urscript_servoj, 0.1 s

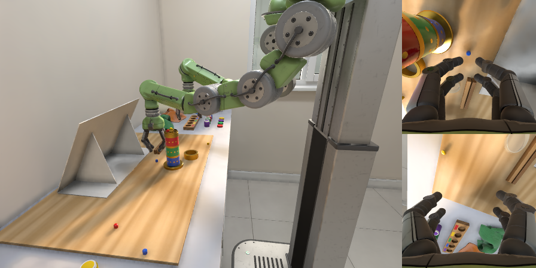R joints 20 -12 81 45 62 -150 16, 485 -345 949, 0 0 -100, 90 43 0, 100, tips 19 -58 146, 18 59 147, -18 58 147, -18 -58 147. L joints -28 37 25 35 139 120 -1, 587 -75 873, 0 0 -100, 98 20 0, 22, tips 18 19 147, 18 -19 147, -18 -19 147, -18 19 147. Torso joints 721. Base. Camera 239 777 1260, 15 -93 -34, -99 -16 -2
servoj([0.3495, -0.2162, 1.4050, 0.7935, 1.0771, -2.6139, 0.2788]) # right
rq_move(52) # right
set_thumb([0.019, -0.058, 0.146]) # right
set_index([0.018, 0.059, 0.147]) # right
set_middle([-0.018, 0.058, 0.147]) # right
set_ring([-0.018, -0.058, 0.147]) # right
servoj([-0.4971, 0.6383, 0.4392, 0.6186, 2.4243, 2.0901, -0.0144]) # left
rq_move(211) # left
set_thumb([0.018, 0.019, 0.147]) # left
set_index([0.018, -0.019, 0.147]) # left
set_middle([-0.018, -0.019, 0.147]) # left
set_ring([-0.018, 0.019, 0.147]) # left
set_torso([0.721])
set_base([0.000, 0.000, 0.0000])

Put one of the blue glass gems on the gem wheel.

set_thumb([0.019, -0.059, 0.147]) # right
set_index([0.018, 0.058, 0.147]) # right
set_middle([-0.018, 0.058, 0.146]) # right
set_ring([-0.018, -0.058, 0.146]) # right
servoj([-0.4944, 0.6571, 0.3733, 0.6121, 2.4756, 2.0130, 0.0265]) # left
set_thumb([0.019, 0.019, 0.147]) # left
set_index([0.018, -0.020, 0.147]) # left
set_ring([-0.018, 0.018, 0.147]) # left
set_base([0.000, 0.000, -0.0001])
